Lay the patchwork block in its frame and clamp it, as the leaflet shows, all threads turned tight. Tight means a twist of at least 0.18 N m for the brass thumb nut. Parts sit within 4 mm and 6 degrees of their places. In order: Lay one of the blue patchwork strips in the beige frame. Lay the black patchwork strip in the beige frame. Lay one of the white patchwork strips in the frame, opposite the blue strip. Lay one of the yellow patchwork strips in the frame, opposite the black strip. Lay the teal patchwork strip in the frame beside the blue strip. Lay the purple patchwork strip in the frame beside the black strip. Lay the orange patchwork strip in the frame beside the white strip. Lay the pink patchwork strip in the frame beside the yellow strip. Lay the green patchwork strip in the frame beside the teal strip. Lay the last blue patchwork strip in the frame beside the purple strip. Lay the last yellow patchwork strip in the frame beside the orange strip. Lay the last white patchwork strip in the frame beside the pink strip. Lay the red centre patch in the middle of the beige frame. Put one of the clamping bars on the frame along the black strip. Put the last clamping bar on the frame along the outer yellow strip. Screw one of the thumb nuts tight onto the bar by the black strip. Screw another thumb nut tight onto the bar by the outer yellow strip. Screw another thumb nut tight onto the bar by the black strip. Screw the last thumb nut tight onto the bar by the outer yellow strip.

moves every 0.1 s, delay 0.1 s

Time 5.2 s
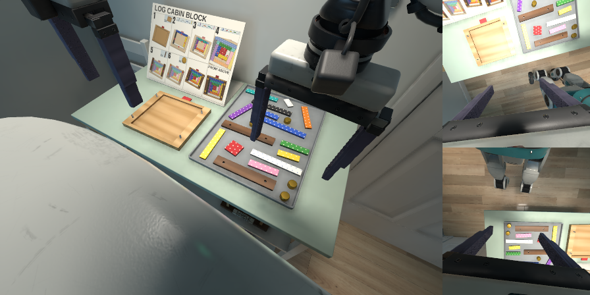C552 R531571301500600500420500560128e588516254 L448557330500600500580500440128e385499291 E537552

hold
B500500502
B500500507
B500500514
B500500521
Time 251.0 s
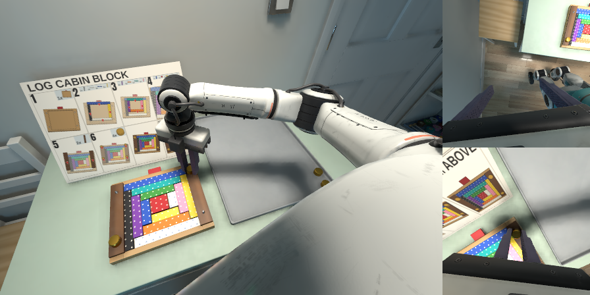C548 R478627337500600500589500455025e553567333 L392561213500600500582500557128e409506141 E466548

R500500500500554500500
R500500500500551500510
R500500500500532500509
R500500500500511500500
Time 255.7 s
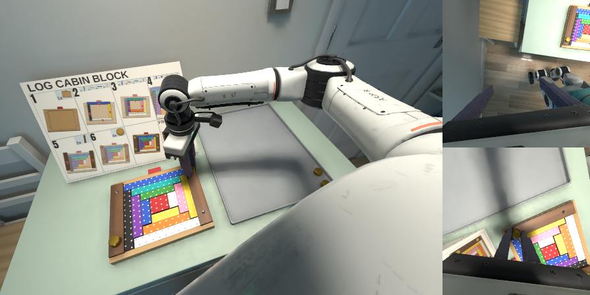C548 R478627337500600500478500403025e553553337 L392561213500600500582500557128e409506141 E466548

R500500500500523500500
R500500500500543500500e499500500
R500500500500553500500
R500500500500554500500
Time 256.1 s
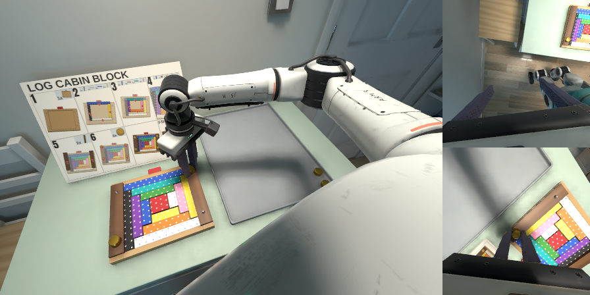C548 R478627337500600500438500421025e553554337 L392561213500600500582500557128e409506141 E466548

R500500500500554500500
R500500500500555500500
R500500500500555500500
R500500500500554500500
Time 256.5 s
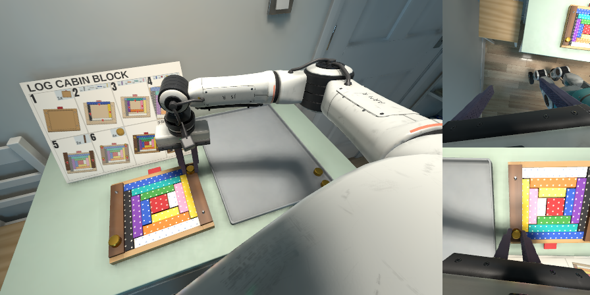C548 R478627337500600500400500492025e553555337 L392561213500600500582500557128e409506141 E466548

R500500500500554500500
R500500500500555500500
R499500500500555500500
R499500500500554500500
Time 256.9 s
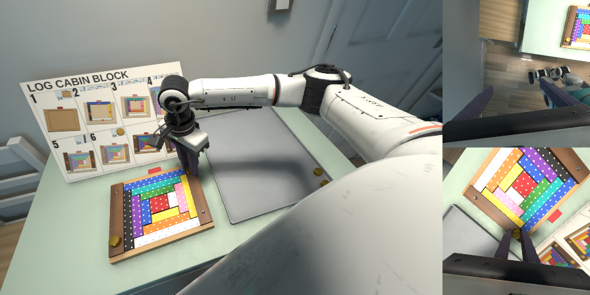C548 R478627337500600500426500567025e553558336 L392561213500600500582500557128e409506141 E466548

R499500500500554500500
R499500500500555500500
R499500500500555501500
R499500500500554501500
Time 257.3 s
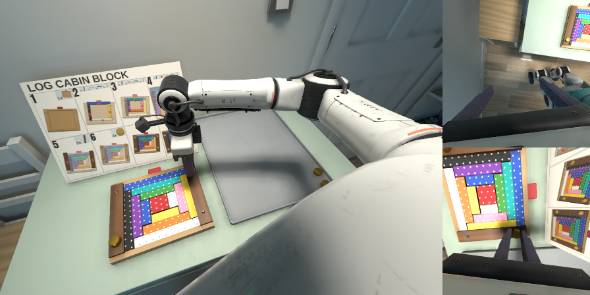C548 R478627337501600500499500600025e553560336 L392561213500600500582500557128e409506141 E466548

R499500500500554500500
R499500500500555500500
R499500500500555500500
R499500500501554500500
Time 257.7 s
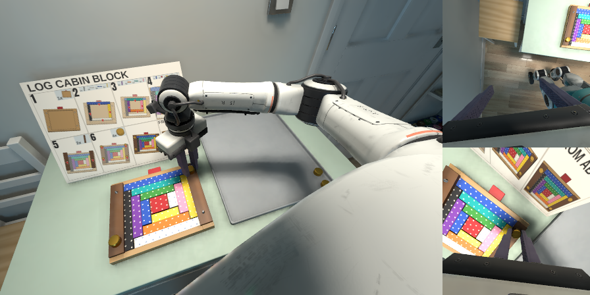C548 R478627336500600500572500569025e553563335 L392561213500600500582500557128e409506141 E466548

R500500500501554500500
R500500500500555500500e500503499
R500500500500555500500
R500500500500554500500
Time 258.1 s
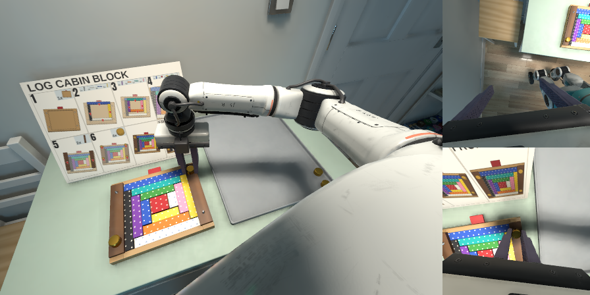C548 R478627336500600500600500494025e553565334 L392561213500600500582500557128e409506141 E466548

R500500500500554500500
R500500500500555500500
R500500500500555500500
R500500500500551500510
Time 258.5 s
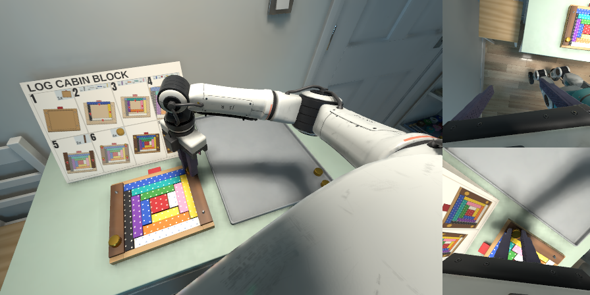C548 R478627336500600500564500423025e552568333 L392562213500600500582500557128e409506141 E466548

R500500500500532500500
hold
hold
hold
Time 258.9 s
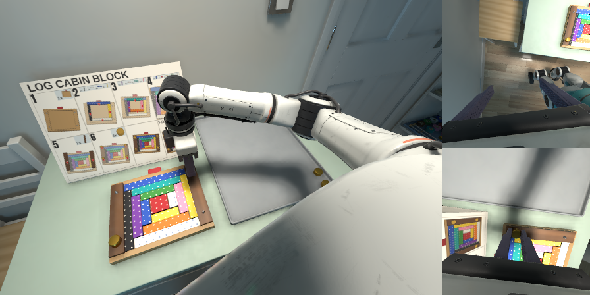C548 R478627337500600500530500405031e552571332 L392562213500600500582500557128e409506141 E466548

hold
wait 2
R500500500500478500500
R500500500500455500500
R500500501500446500500
